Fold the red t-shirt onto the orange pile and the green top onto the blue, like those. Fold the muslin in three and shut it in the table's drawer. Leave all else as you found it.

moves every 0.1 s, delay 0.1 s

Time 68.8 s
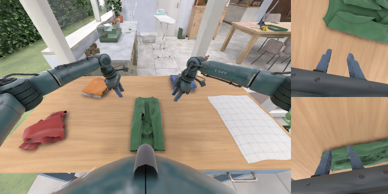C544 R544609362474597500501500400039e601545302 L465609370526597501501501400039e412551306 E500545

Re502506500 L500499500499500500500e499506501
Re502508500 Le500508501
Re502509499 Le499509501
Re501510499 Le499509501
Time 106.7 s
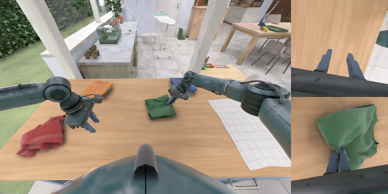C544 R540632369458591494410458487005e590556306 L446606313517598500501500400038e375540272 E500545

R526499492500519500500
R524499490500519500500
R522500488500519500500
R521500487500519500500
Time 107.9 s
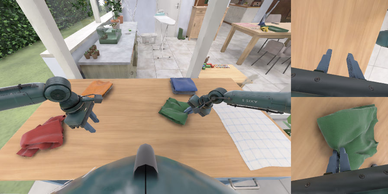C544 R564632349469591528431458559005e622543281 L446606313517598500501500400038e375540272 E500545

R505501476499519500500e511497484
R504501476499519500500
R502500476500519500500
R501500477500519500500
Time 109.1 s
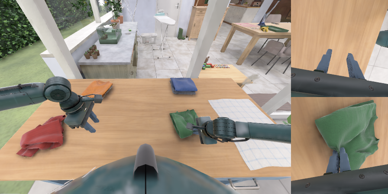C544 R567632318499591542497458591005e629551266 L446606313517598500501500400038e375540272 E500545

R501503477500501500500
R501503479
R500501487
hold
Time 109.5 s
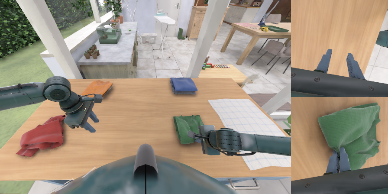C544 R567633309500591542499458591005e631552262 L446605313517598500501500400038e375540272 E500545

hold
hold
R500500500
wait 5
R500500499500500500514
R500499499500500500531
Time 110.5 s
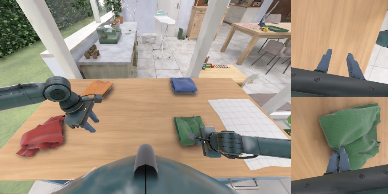C544 R567633309500591542498458591005e631552262 L446605313517598500501500400038e375540272 E500545

R500497498
R500495498500500500536
R500489497
R500482495500500500520
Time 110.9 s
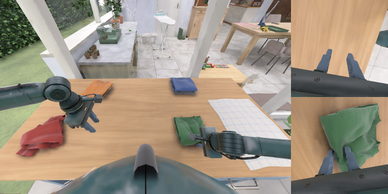C544 R567631308500591542498458591037e632551261 L446605313517598500501500400038e375540272 E500545

R500475494
R500474494500500500504
R500484497
R500495499
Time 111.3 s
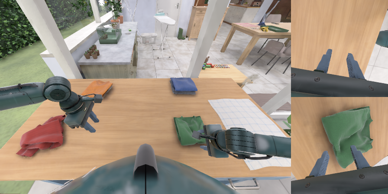C544 R567621306500591542498458591054e633548257 L446605313517598500501500400038e375540272 E500545

hold
hold
hold
R503496503497494498500 L498499501500497501505
R505491505494488496503 L495498503499493502509
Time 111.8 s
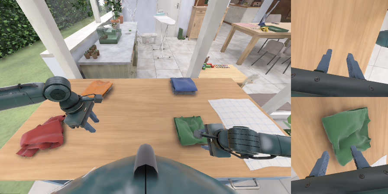C544 R567620306500591542497459591054e633547256 L446605313517599500502500400038e375540272 E500545

R506488506492486496500 L494497503499492502500
R506489506492486496500 L494498503499492502504
R507489506492486496500 L494498503499492503500
R507488506492486496500 L494498503499492503505
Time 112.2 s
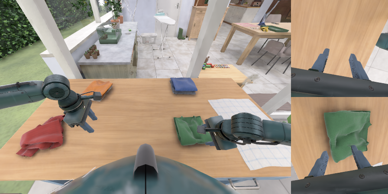C544 R570616308498595531476470592057e634544256 L443604314514599500514499401051e375540272 E500545

R507488507493486495500 L494498503499493502500
R506489506493486495503 L493498503499493502504
R506489506493486496500 L494498503499492502500
R506489506493486496500 L494498502499492502500
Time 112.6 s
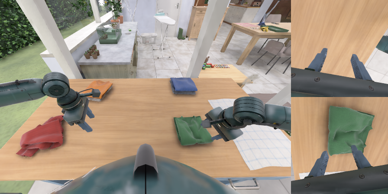C544 R573611311499598519455482588060e633542258 L441603316510599500525498403060e375539272 E500545

R505491505495485497500 L495498502499493502500
R505495504497483498500 L495498503499493502500
R505497505498483498500 L496498503500493501500
R504497505499483498500 L495498502500493501500
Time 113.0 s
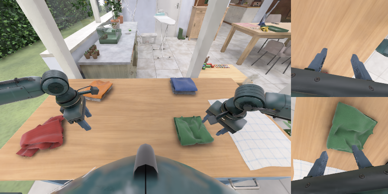C544 R575607313499599512435490575060e633541260 L438603317508600500536497407060e375539272 E500545

R503496505499482499500 L495498502500493501500
R504496504499483499500 L495498503500493501500
R505497504498483499500 L495498503500493501500
R504497505498483499500 L495498503500493501500
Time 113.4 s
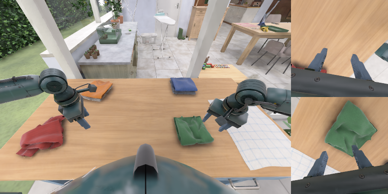C544 R576606315498599510418493556060e633541260 L436602318506600501545498411060e374539271 E500545

R504497505499483499500 L495498503499493501500
R504497505499483498500 L495499502499493502500
R505497504499483498500 L496499502500494502500
R504496504498482499500 L496498503500494501500e499496500
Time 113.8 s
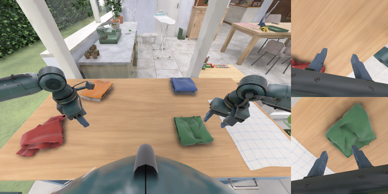C544 R578604317498600507406496533060e632541261 L434601319504600500555498416060e375539271 E500545

R504496505498483499500 L495498503500493501500e499496499
R504497505499483499500 L495499502500493501500e499498499
R505497504499483499500 L495499502499493501500
R505496504499483499500 L495498502500493501500
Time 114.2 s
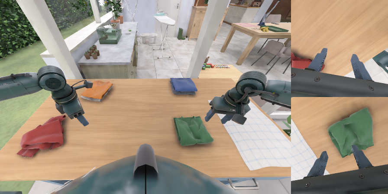C544 R580604319498600504400497507060e632541262 L432601320502600501563499422060e374538271 E500545

R504497505498483498500 L496498503500493501500
R504497505498483498500 L495498503500493501500
R504497505499483499500 L495498503500493501500
R505497504499483499500 L495498502500493501500
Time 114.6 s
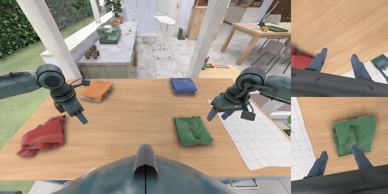C544 R582602321499600501402499482060e631540264 L430600321501600501571500429060e374538271 E500545

R504497503499482499500 L495499502500493501500
R503498503500481500500 L495499502500492500500
R503498503500481500500 L494499502500491500500
R503499503500482500500 L494499502500491500500
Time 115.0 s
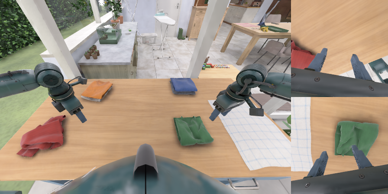C544 R584601323499600500411499455060e631540265 L428600322500600501579500438060e374538270 E500545

R503499503500482500500e500496502 L495500503500492500500
R503499503500481500500 L495500503499492500500
R503498503501481500500 L494499502500491500500
R503499502500481500500 L494499502500491500500
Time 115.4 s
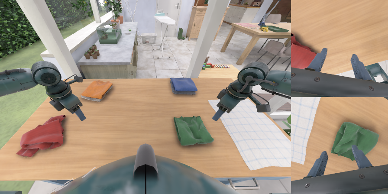C544 R585600324499600500427499432060e631539265 L425599323500600500586500449060e374538269 E500545

R503499502500482499500 L494499502500491500500
R502498503500482499500 L494499503500492500500
R503498503500481500500 L495500502500492500500
R503499503500481500500 L495500502500491500500
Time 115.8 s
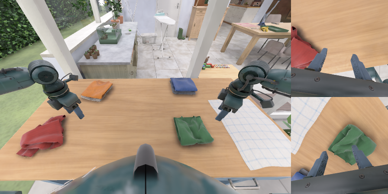C544 R586599325500600500448500414060e631539265 L423599324500600500592500460060e373538268 E500545

R503499502500481500500 L495499502500491500500
R503499502500481500500 L494499503500492500500
R503499503500482500500 L494499503500492500500
R503499503500483500500e500501501 L495499502500492500500e500496499
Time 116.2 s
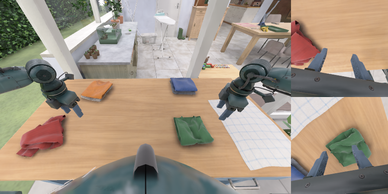C544 R588599326500600500475500403060e631539265 L420598325500600500596500473060e373538267 E500545

R502499502500489500500 L497500501500495500500
hold
hold
hold
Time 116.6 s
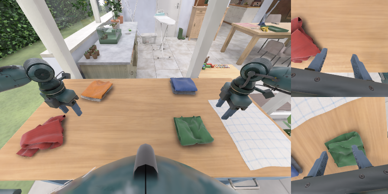C544 R588598327500600500487500401060e631539266 L419598326500600500598500479060e373537267 E500545

hold
B499502500
B499505500
B498508500
B497511500
B497513500
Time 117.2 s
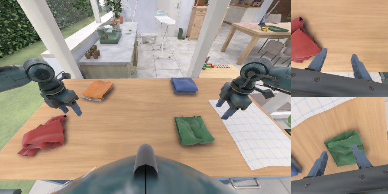C544 R588598327500600500487500401060e630539265 L419598326500600500598500479060e372537267 E500545

B496516500
B495518500
B495520500
B495522500
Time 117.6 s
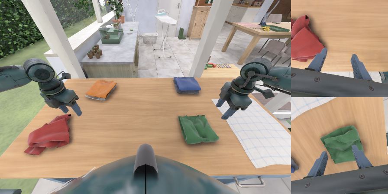C544 R588598327500600500487500401060e630539265 L419598326500600500598500479060e372537267 E500545

B494525500
B493527501
B493528501
B492530500
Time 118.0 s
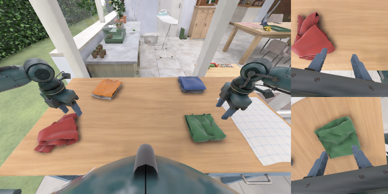C544 R588598327500600500487500401060e629539265 L419598326500600500598500479060e371537267 E500545

R500500500 B492532500
B492534500
B491535500
B491536500
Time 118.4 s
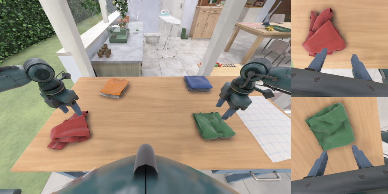C544 R588598327500600500487500401060e629539265 L419598326500600500598500479060e371537267 E500545

B490537501
B490538501
B490539500
B491540500
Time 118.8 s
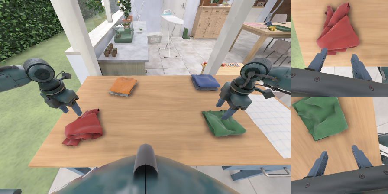C544 R588598327500600500487500401060e629539265 L419598326500600500598500479060e371537267 E500545

B490540500
B490540500
B490540500
B490540501
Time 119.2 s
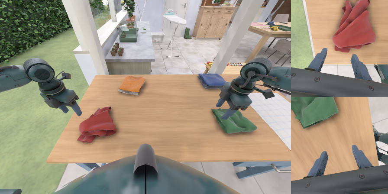C544 R588598327500600500487500401060e629539265 L419598326500600500598500479060e371537267 E500545

B490540501
B490539500
B490538500
B490537500
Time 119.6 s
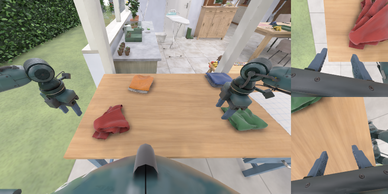C544 R588598327500600500487500401060e629539265 L419598326500600500598500479060e371537267 E500545

B491537500
B492536500
B492534501
B492532501
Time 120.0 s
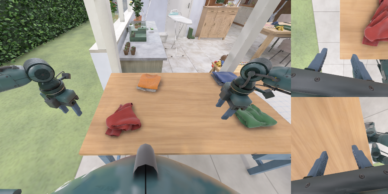C544 R588598327500600500487500401060e629539265 L419598326500600500598500479060e371537267 E500545

B492531500
B492529500
B493527500
B494525500
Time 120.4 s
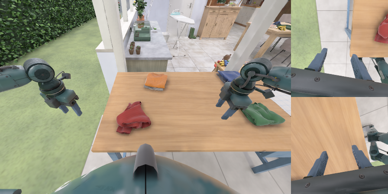C544 R588598327500600500487500401060e630539265 L419598326500600500598500479060e371537267 E500545

B494523500
B495521500
B495519500
B496516500
